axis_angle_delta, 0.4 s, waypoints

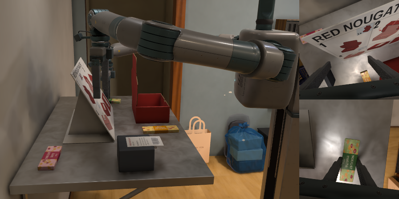R 757 -310 17, 0 0 -100, 6 -100 0, 49. L 673 174 190, 0 0 -100, 0 -100 0, 128. Base. Camera 416 1252 468, 7 -96 -27, -100 -8 2

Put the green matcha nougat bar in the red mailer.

right position: -0.2 -0.2 1.7; rotation: 0.01 0.44 -0.90 0.6; gripper: 4.7
left position: 0.0 0.0 0.0; rotation: -0.47 -0.88 0.04 0.1
base: 0.0 0.0 0.0
